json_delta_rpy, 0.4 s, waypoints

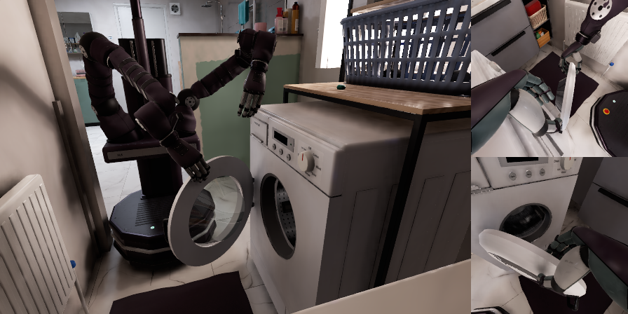R 547 163 688, -40 26 -88, 78 60 -18, 37, tips 15 16 139, 21 68 140, 4 68 141, -13 67 136, -27 65 120. L 459 358 880, -38 -19 -91, -89 36 29, 42, tips 15 -13 139, 21 -71 140, 4 -71 140, -13 -71 136, -28 -74 120. Camera 1359 79 1051, -90 25 -36, 27 96 -2

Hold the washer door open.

{"right": {"position": {"x": -71.9, "y": -35.5, "z": 0.1}, "rotation": {"roll": -0.8, "pitch": 0.3, "yaw": -15.5}, "grip": 0.19, "thumb": {"thumb_x": 1.9, "thumb_y": 22.5, "thumb_z": -5.0}, "index": {"index_x": -0.6, "index_y": -11.5, "index_z": -3.0}, "middle": {"middle_x": 0.3, "middle_y": -9.6, "middle_z": -3.0}, "ring": {"ring_x": 0.8, "ring_y": -3.9, "ring_z": -1.4}, "little": {"little_x": 0.0, "little_y": -0.1, "little_z": 0.0}}, "left": {"position": {"x": 37.0, "y": 122.4, "z": 78.8}, "rotation": {"roll": 8.6, "pitch": -9.1, "yaw": 9.5}, "grip": 0.38, "thumb": {"thumb_x": 0.0, "thumb_y": 0.3, "thumb_z": -0.1}, "ring": {"ring_x": 0.0, "ring_y": -0.5, "ring_z": 0.1}, "little": {"little_x": 0.0, "little_y": 0.5, "little_z": 0.7}}}
